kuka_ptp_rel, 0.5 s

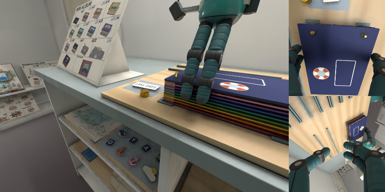R joints 128 94 -87 73 -39 98 56, 517 -361 1017, -6 59 -80, -73 52 44, 27, tips 0 -23 145, 12 22 146, -12 21 146. L joints 146 35 -107 105 -66 61 64, 421 -44 831, 0 -1 -100, 91 -41 1, 126, tips 0 80 143, 12 -79 144, -12 -79 144. Torso joints 344. Base. Head 13 25. Camera 180 21 898, 88 21 -42, 23 -97 0

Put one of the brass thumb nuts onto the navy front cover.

R: PTP_REL {A1 0.00, A2 0.03, A3 0.00, A4 0.05, A5 0.00, A6 -0.01, A7 0.01}
R: GRIP(26.8)
L: PTP_REL {A1 2.05, A2 1.59, A3 2.13, A4 -0.40, A5 2.72, A6 3.17, A7 -1.38}
L: GRIP(125.6)
